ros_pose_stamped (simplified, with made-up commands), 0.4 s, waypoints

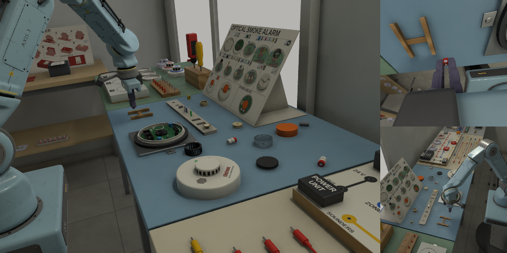R 432 315 70, 0 0 -100, 5 -100 0, 9. Base. Camera 301 -716 384, 28 88 -38, 94 -34 -9
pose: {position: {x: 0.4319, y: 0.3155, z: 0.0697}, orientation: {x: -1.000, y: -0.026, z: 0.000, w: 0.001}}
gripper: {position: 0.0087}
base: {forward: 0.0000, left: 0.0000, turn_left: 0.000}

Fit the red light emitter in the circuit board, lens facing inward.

pose: {position: {x: 0.4488, y: 0.2509, z: 0.0712}, orientation: {x: -0.966, y: 0.260, z: 0.000, w: -0.002}}
gripper: {position: 0.0061}
